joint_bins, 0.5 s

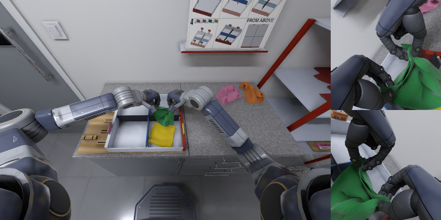R joints 32 42 -64 102 31 -71 14, 527 -37 132, 14 9 -99, 84 52 17, 2, tips 15 38 124, 23 55 125, 6 55 125, -10 43 56, -22 42 50. L joints 42 74 -96 102 46 -48 40, 528 55 132, 14 -9 -99, -83 53 -17, 0, tips 17 -39 123, 24 -55 125, 7 -53 125, -10 -43 56, -22 -41 51. Torso joints 652. Base. Head 0 52. Camera 109 0 636, 61 0 -79, 0 -100 0

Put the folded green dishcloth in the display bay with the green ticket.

119 133 131 93 134 153 116 0 128 129 128 128 128 128 128 127 128 128 128 128 128 128 128 115 124 124 93 135 148 112 0 128 128 128 128 128 128 128 128 128 128 128 128 128 128 128 127 128 128 128 128 128
